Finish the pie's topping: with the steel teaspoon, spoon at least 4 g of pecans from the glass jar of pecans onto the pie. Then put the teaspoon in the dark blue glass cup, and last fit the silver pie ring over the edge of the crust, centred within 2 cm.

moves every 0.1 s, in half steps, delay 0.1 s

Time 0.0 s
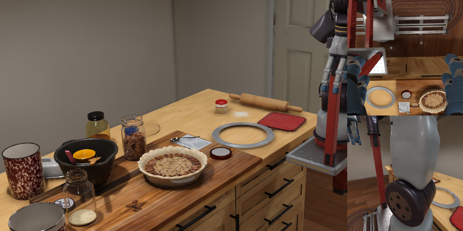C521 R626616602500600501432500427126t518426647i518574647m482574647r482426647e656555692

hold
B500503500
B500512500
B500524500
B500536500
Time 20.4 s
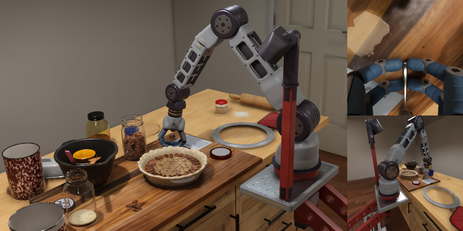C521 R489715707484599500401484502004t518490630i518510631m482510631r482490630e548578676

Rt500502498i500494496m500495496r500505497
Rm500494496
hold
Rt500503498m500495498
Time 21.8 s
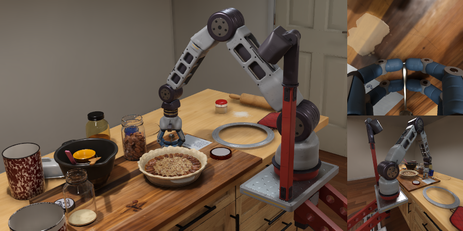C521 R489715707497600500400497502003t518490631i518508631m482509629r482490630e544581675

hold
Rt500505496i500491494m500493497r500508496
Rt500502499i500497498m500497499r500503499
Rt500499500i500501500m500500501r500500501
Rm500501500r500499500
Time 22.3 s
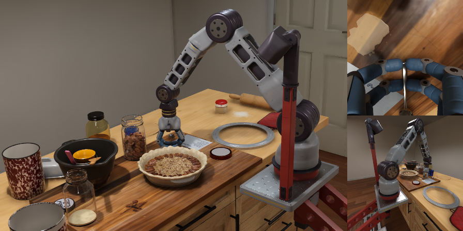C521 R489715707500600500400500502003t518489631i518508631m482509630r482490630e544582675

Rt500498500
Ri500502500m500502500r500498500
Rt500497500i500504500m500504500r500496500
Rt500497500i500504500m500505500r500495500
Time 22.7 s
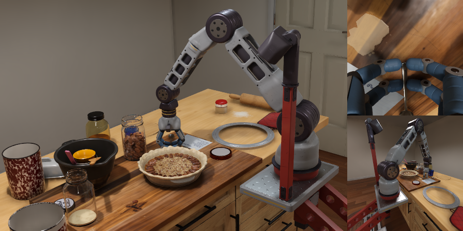C521 R489715707500600500400500502006t518488631i518510631m482510630r482489630e544582675

Rr500497500
Rm500502500r500499500
hold
Rm500499500r500501500
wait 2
R500506500
R500512500
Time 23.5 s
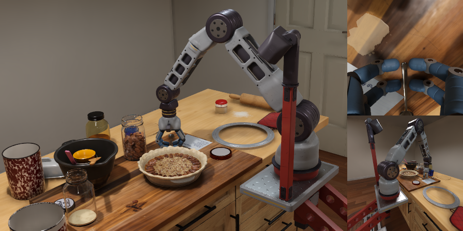C521 R489716707500600500400500502012t518485631i518513631m482513629r482486630e544582676

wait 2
Rt500501501i500499501m500500501r500500501
Rt500504501i500496501m500496501r500504501
hold
Rt500504501i500496501m500496501
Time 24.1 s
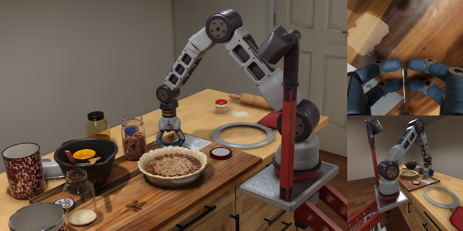C521 R489716707500600500400500502008t518487630i518512630m482512630r482487630e543582676

Rt500503501i500496501m500496501r500504501
Rt500503501i500495501m500501501r500499501
Rt500501499i500496498m500496498r500503498
Rt500502498i500495497m500495497r500505497
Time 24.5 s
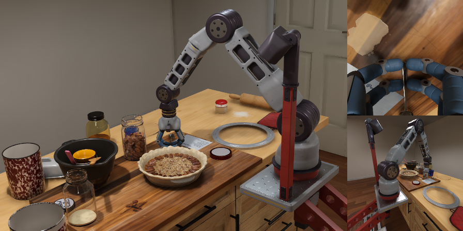C521 R489716707499600500400499502003t518490631i518509631m482510631r482489630e543582676

hold
Rt500502499i500496498m500496498r500504498
Rr500504499
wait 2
R502496498
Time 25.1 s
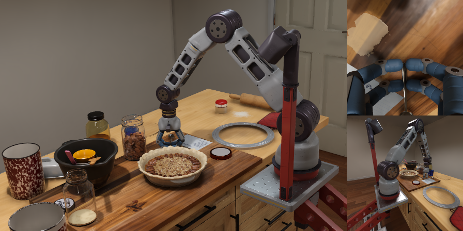C521 R489716707499600500400499502003t518490629i518509630m482509629r482490629e543582676

R502480498
R500450500
R500422500500502500500m500497499
R498400498500506500500
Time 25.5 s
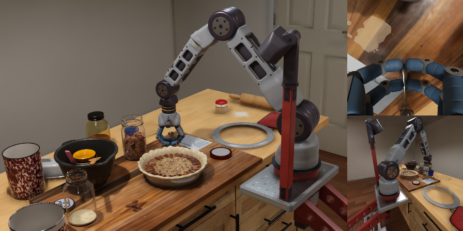C521 R489709707500600500400500502003t518489630i518508630m482509630r482490630e546579674

R493390495498506498500
R484386490496508499500
R477386485494510499500
R468388479490512502500
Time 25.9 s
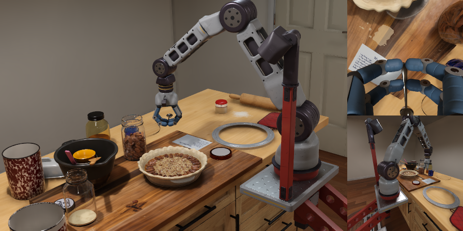C521 R487685705500600498400500508003t518490630i518508630m482509630r482490630e555571668

R461392472486512502500
R454398467476512504500
R450408466466514505500
R444418465453516510500
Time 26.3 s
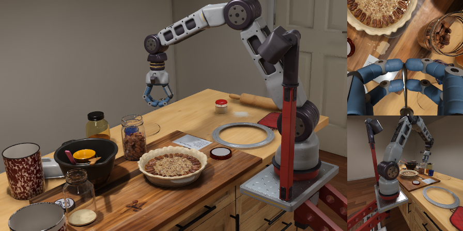C521 R478662699497599485402499517003t518490630i518508630m482509630r482490630e559569665

R439426459443516513500
R437438460438516516500
R437448460436514516500
R437466462436512516500
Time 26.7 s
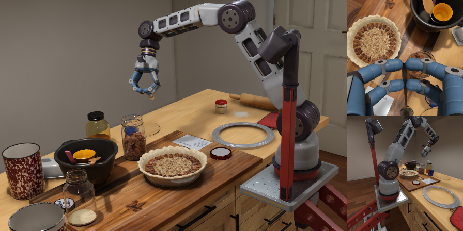C521 R464647689484584448404500529003t518490630i518508630m482509630r482490630e554573671

R439480461436510518500
R441494463438508518500
R448502466442506517500
R466506479463504512500
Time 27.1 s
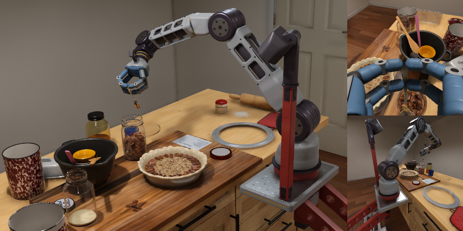C521 R451642680471551419406502535003t518490630i518508630m482509630r482490630e546581679

hold
Rr500504498
hold
hold
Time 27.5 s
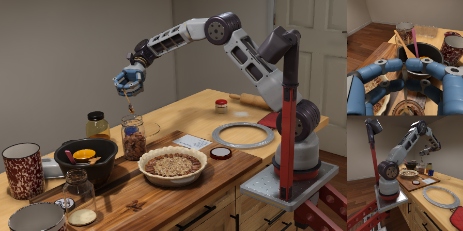C521 R448642678468541414407502536003t518490630i518508630m482509630r482490630e543585682

hold
hold
R500502500
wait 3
R499524504484496503500
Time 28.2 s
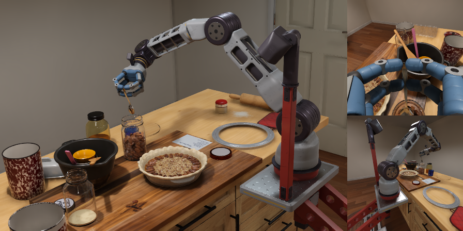C521 R448642678468541415407502536003t518490630i518508630m482509630r482490630e543585682

R497550507470492505500
R496568511469492507500
R499564506473494508500
R501564508477496508500
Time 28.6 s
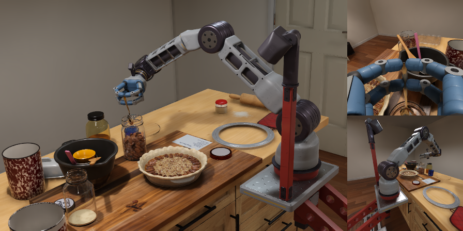C521 R448652679471524407405504531003t518490630i518508630m482509630r482490630e537594687

R501556504485498505500
R500542502
R500532502504500499500
R503524508512500496500
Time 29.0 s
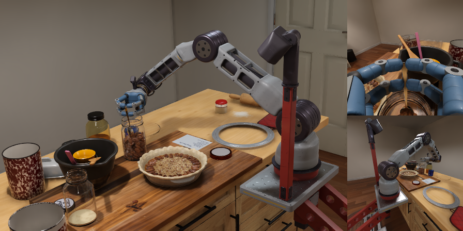C521 R448662680472514405404505529003t518490630i518508630m482509630r482490630e532603692

R506518513513500494500
R507512517513500494500
R509508521512500496500
R510504523514500496500
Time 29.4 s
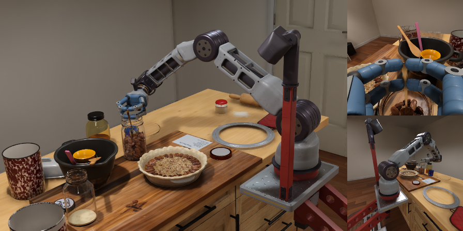C521 R450666683473524407405505529003t518490630i518508630m482509630r482491630e532603693

R510502523513500494500
R506500515
Rr500504497
R500500500502500500500
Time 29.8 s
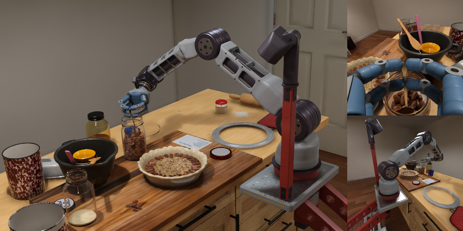C521 R451667687473530409405506530003t518490630i518508630m482509630r482491630e534602694

hold
hold
hold
hold
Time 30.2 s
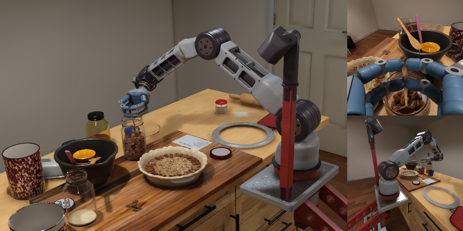C521 R451667686473531409405506530003t518490630i518508630m482509630r482491630e534602693

hold
hold
hold
hold
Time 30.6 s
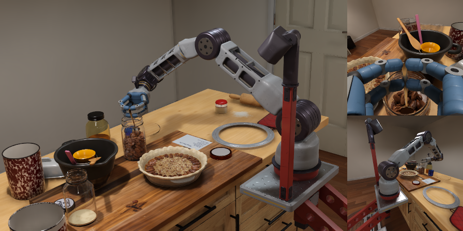C521 R451667686473531409405506530003t518490630i518508630m482509630r482491630e534602693

hold
Ri500497499r500504496
R497496492504500499500
R492492485510500496500
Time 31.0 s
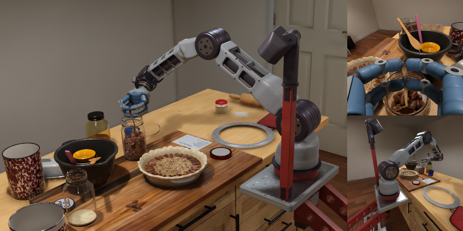C521 R451667686473531409405506530003t518490630i518509630m482509630r482491630e534602693

R491490479517500493500
R491494479523500490500
R492494477527500490500
R491498479530502487500
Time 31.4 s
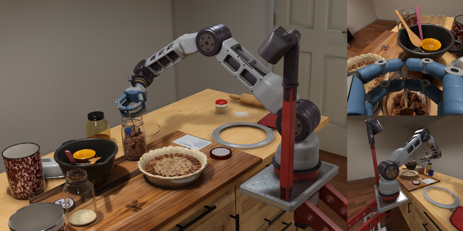C521 R449665682476544414405507531003t518490630i518509630m482509630r482490630e535597689

R490498477536502486500
R491502479538500486500
R490502477538500484500
R490504477538500484500
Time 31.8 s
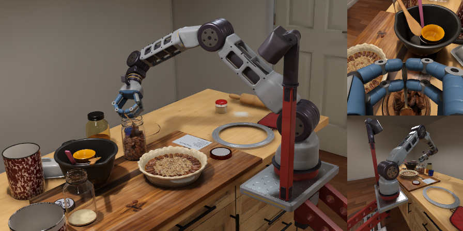C521 R447666678481567428406509533003t518490630i518509630m482509630r482490630e536590680

R490504475540500483500i500496498
R490504477538500484500
R490506475536500486500
R490510477536500486500
